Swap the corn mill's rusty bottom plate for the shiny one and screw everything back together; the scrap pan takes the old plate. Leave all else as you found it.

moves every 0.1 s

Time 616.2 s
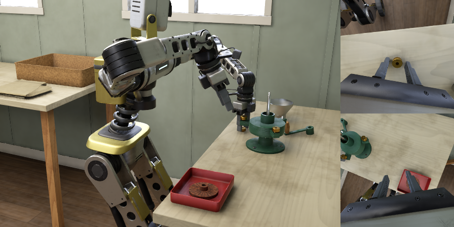C519 R542593538542591507515500401046e470546481 L577654649500600500568500574043e545574710

L500501500
hold
hold
L500500500500500500472
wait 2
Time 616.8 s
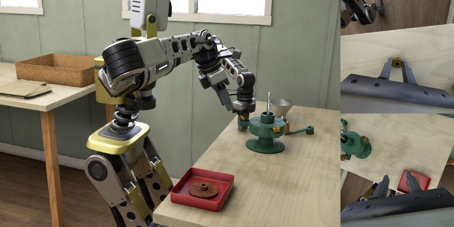C519 R542593538542591507515500401046e470546481 L577654649500600500568500574027e545574709

hold
hold
hold
L500491500
L501481499500497500500
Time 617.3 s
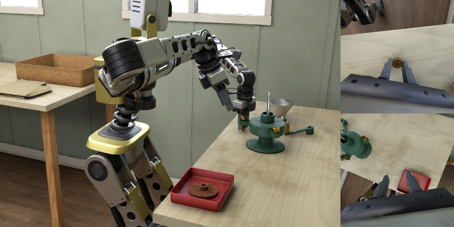C519 R542593538542591507515500401046e470546481 L577653649500600500568500574027e545574710

L506470495500484500500
L512464491500469500500
L515468488500459500500e511489489
L516475487500454500500e513488487
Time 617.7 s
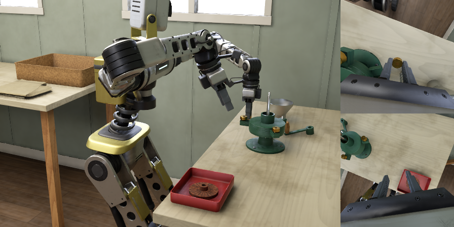C519 R542593538542591507515500401046e470546481 L582638645500600500523500597027e547571708

L517480487500452500500
L518482487500451500500
L519483485500451500500
L519484484500451500500
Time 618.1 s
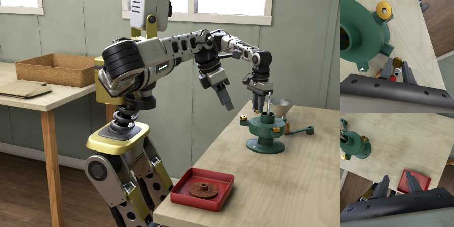C519 R542593538542591507515500401046e470546481 L590629639500600500451500587027e553567702

L519485484500451500500e514490481
L520486485500452500500e513490481
L521487484500452499500e513490479
L521489483500451499500e512491479
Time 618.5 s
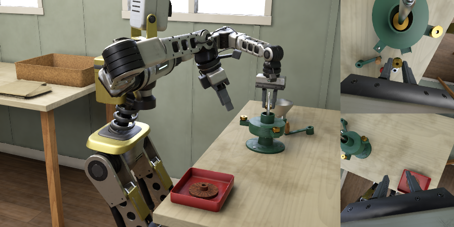C519 R542593538542591507515500401046e470546481 L599623632500600500405500531027e559563693

L522490483500453499500e512492477
L522492483500457500500
L521499483500466500500
L518507485500477499500
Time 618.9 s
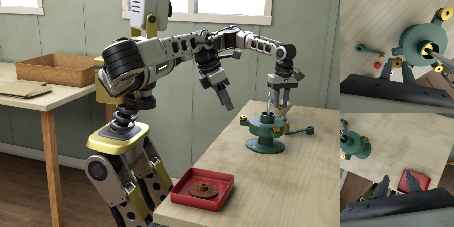C519 R542593538542591507515500401046e470546481 L607621625499600500403499477027e564561682

L511511492500488499500
L504511498499495499500
hold
L499502500500500500500
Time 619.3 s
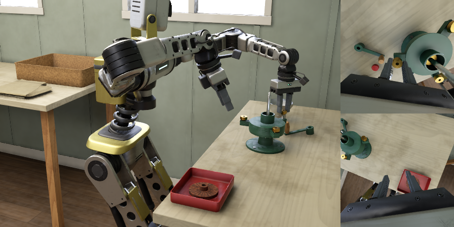C519 R542593538542591507515500401046e470546481 L610625623500600500406500465027e566563679

hold
hold
hold
L500501501
L501503501
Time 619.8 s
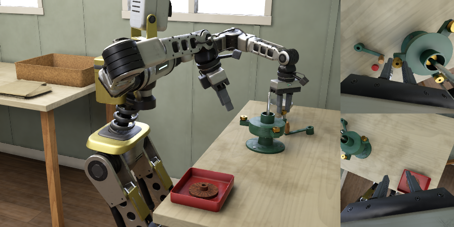C519 R542593538542591507515500401046e470546481 L610626623500600500406500466027e566563679

L501506500
L500507500
L500507500
L500506500
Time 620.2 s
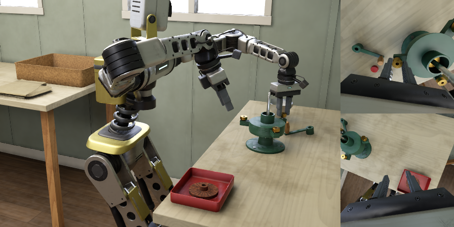C519 R542593538542591507515500401046e470546481 L610629623500600500406500466027e566564679

L500503500
hold
hold
L500500500500523500500
L501500500500546500500e500500500
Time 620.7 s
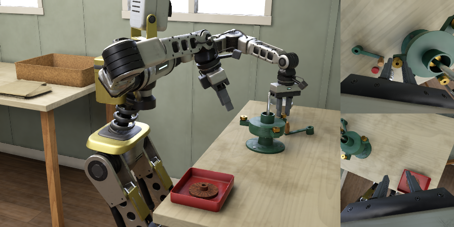C519 R542593538542591507515500401046e470546481 L610629623500600500402500479027e566565679

L501500500500553500500
L501500500500554500500
L501500500500554500500e500501500
L500500500500554500500
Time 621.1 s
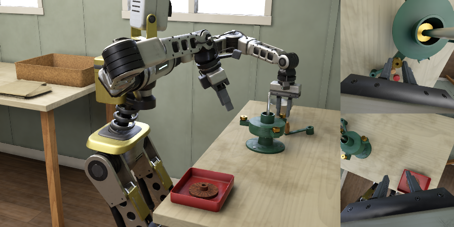C519 R542593538542591507515500401046e470546481 L610629623500600500418500557027e566565679

L500500500500554500500
L500500500500554500500
L500500500500555500500e500500500
L500500499500554500500
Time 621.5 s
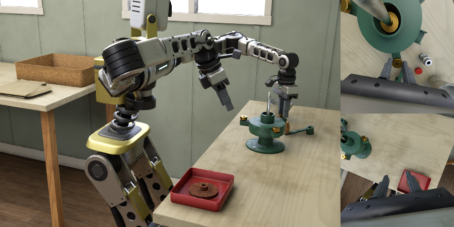C519 R542593538542591507515500401046e470546481 L610629623500600500487500599027e566566680

L500500499501554500500
L500500499500554500500e500501500
L500500500500554500500
L500500500500554500500
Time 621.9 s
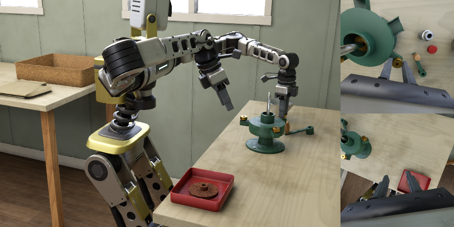C519 R542593538542591507515500401046e470546481 L610629623500600500564500577027e567567680

L500500500500554500500e500501500
L500500500500555500500
L499500500500555500500
L499500500500554500500e500500500
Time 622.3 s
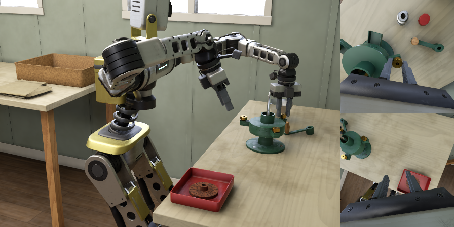C519 R542593538542591507515500401046e470546481 L610629623500600500600500504027e567568680

L499500500500554500500
L500500500500554500500
L500500500500554500500e500501500
L500500500500554500500
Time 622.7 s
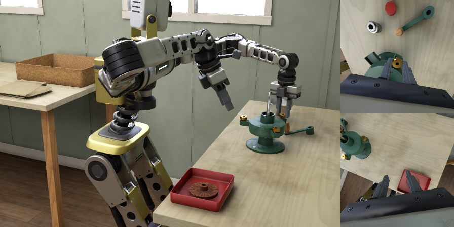C519 R542593538542591507515500401046e470546481 L610629623500600500578500437027e567568680

L500500500500554500500
L500500501500554500500e499500502
L500500501500554500500
L500500501500554500500
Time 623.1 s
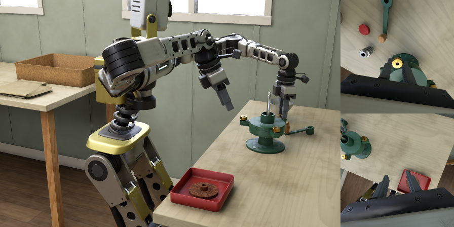C519 R542593538542591507515500401046e470546481 L610630623500600500496500400027e567569680

L500500500500554500500e500500500
L500500500500551500500
L500500500500532500500
hold
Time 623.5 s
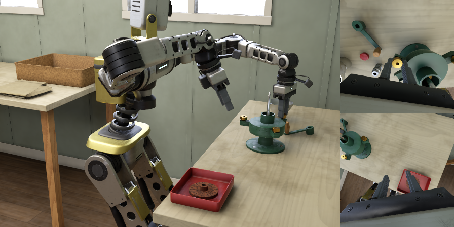C519 R542593538542591507515500401046e470546481 L610630623500600500434500425027e567570680

hold
L500500500500500500500
L500500500500500500510
L500500500500500500509
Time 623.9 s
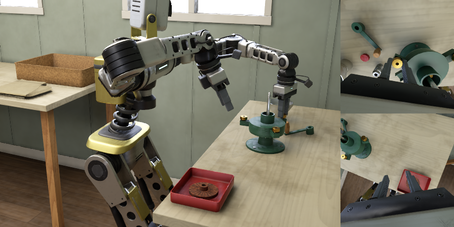C519 R542593538542591507515500401046e470546481 L610630623500600500433500426037e567570680

hold
hold
L500500500500497500500
L500500500500477500500
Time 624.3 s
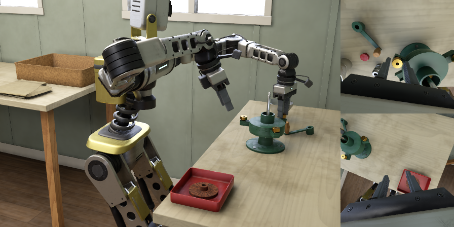C519 R542593538542591507515500401046e470546481 L610630623500600500438500421036e567570680

L500500500500456500500e499498501
L500500500500447500500
L500500500500445500500
L500500500500445500500e501497498
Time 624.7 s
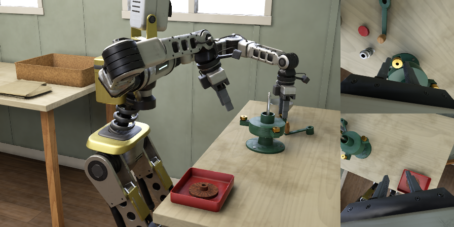C519 R542593538542591507515500401046e470546481 L610630623500600500514500401036e567569680

L500500500500446500500
L500500500500446500500
L500501500500445500500
L501500500500445500500e500496499
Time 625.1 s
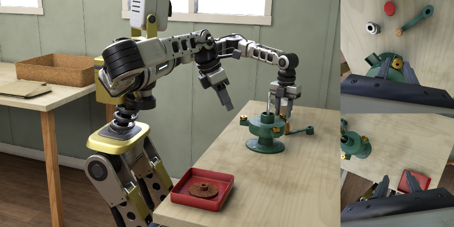C519 R542593538542591507515500401046e470546481 L610630623500600500583500444036e567569680

L500499500500445500500
L500499500500445500500
L500501500500445500500
L500501500500445500500e500496499
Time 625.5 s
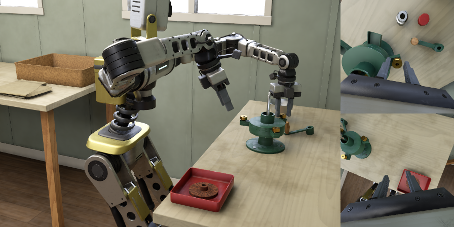C519 R542593538542591507515500401046e470546481 L610630623500600500597500524036e566568680

L500500500500446500500
L500499500500446500500
L500500500500445500500
L500500500500445500500e500496499
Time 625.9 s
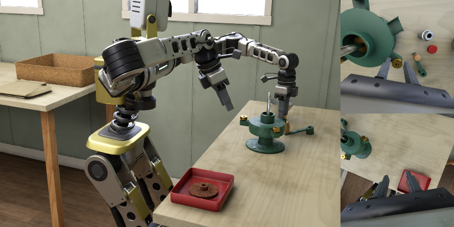C519 R542593538542591507515500401046e470546481 L610630623500600500547500588036e566567680

L500500500500445500500
L500500500500445500500
L500500500500449500500
L500500500500469500500
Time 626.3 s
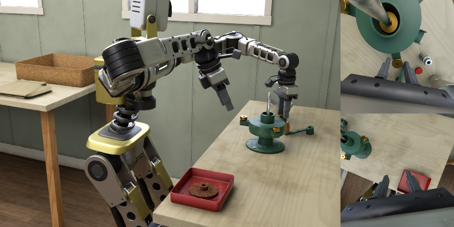C519 R542593538542591507515500401046e470546481 L610630623500600500473500596036e567567679

L500500500500489500500
hold
L500500500500501500478
hold
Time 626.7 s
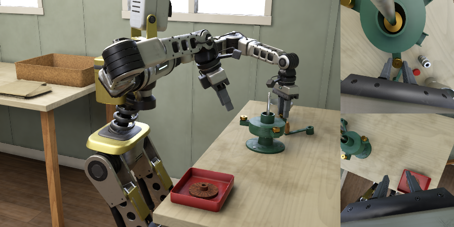C519 R542593538542591507515500401046e470546481 L610630623500600500469500595026e567567679

hold
hold
L500500500500504500500
L500500500500523500500e499497501
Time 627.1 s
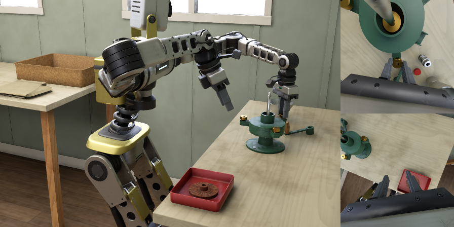C519 R542593538542591507515500401046e470546481 L610630623500600500477500597025e567567679

L500500500500543500500
L500500500500553500500
L500500500500555500500
L500500500500555500500e500500500
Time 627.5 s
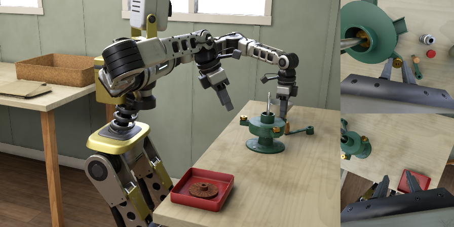C519 R542593538542591507515500401046e470546481 L610630623500600500553500585025e567567680

L500500500500555500500
L500500500500554500500
L500500500500554500500e500500500
L500500500500555500500
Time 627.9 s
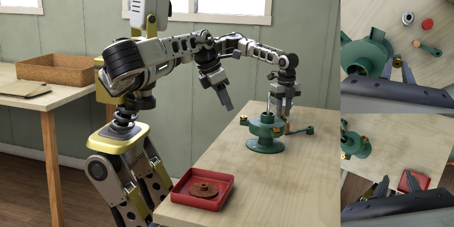C519 R542593538542591507515500401046e470546481 L610630623500600500598500518025e566568680

L500500500500555500500
L500500500500555500500
L500500500500555500500e500501500
L500500500500555500500
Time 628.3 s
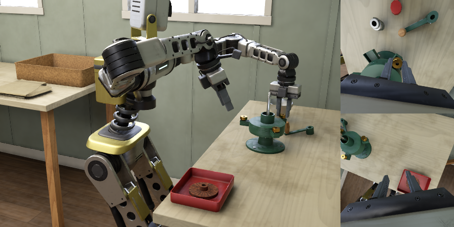C519 R542593538542591507515500401046e470546481 L610630623500600500579500438025e567569680

L500500500501555500500e500498499
L500500500500555500500
L500500500500555500500
L500500500500554500500
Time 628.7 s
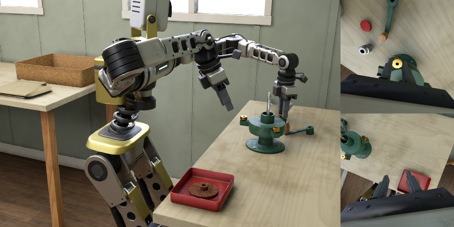C519 R542593538542591507515500401046e470546481 L610630623500600500517500401025e567569680

L500500500500554500500e500500500
L500500500500555500500
L500500500500552500500
L500500500500532500500
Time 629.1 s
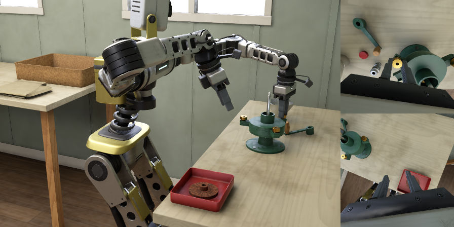C519 R542593538542591507515500401046e470546481 L610630623500600500436500423025e567570680

hold
hold
L500500500500500500500
L500500500500500500511
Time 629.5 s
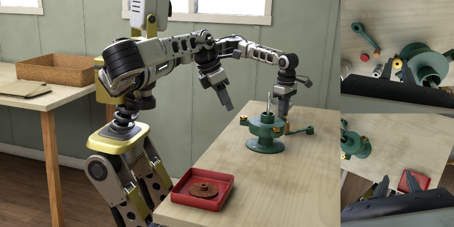C519 R542593538542591507515500401046e470546481 L610630623500600500433500426031e567570680

hold
L500500500500496500500
L500500500500477500500e501496498
L500500500500456500500
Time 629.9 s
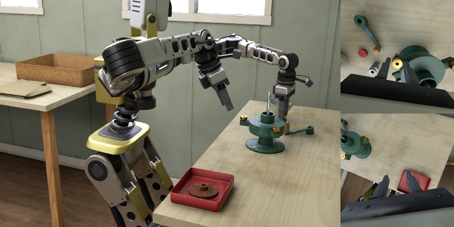C519 R542593538542591507515500401046e470546481 L610630623500600500453500412036e567570680

L500500500500447500500
L500501500500446500500e501498498
L500500500500445500500
L500499500500445500500
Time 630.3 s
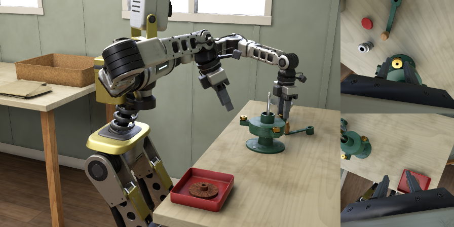C519 R542593538542591507515500401046e470546481 L610630623500600500534500406036e567569680

L500500500500445500500
L500501500500445500500e501497498
L500500500500446500500
L500499500500446500500
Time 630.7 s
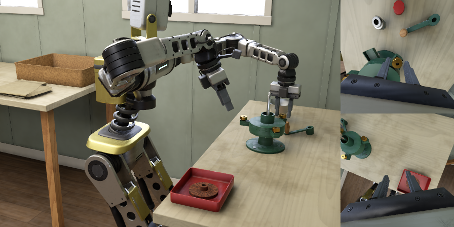C519 R542593538542591507515500401046e470546481 L610630623500600500588500453036e567568680

L500500500500445500500e501498498
L500500500500445500500
L500500500500445500500
L500501501500445500500e499498501
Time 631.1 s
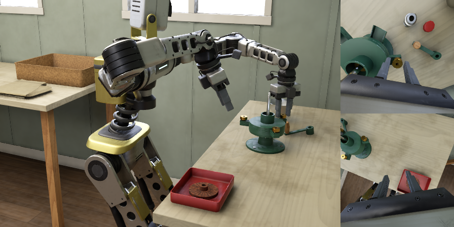C519 R542593538542591507515500401046e470546481 L610630623500600500590500544036e567568680

L500500500500445500500
L500499500500446500500
L500500500500446500500e500496499
L500500500500445500500
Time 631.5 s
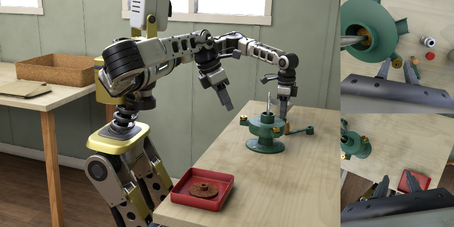C519 R542593538542591507515500401046e470546481 L610630623500600500528500596036e566567679

L500500499500445500500
L500500500500449500500
L500500500500469500500
L500500500500489500500
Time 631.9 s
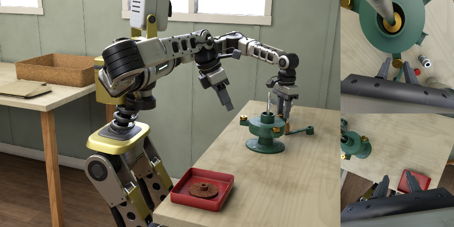C519 R542593538542591507515500401046e470546481 L610630623500600500470500595036e567567679

hold
L500500500500500500478
hold
L500500500
hold
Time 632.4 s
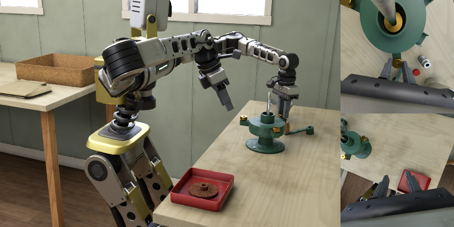C519 R542593538542591507515500401046e470546481 L610630623500600501469499595027e567567679

L500500500500504500500
L500500500500524500500e499497501
L500500500499544500500
L500500500500553500500
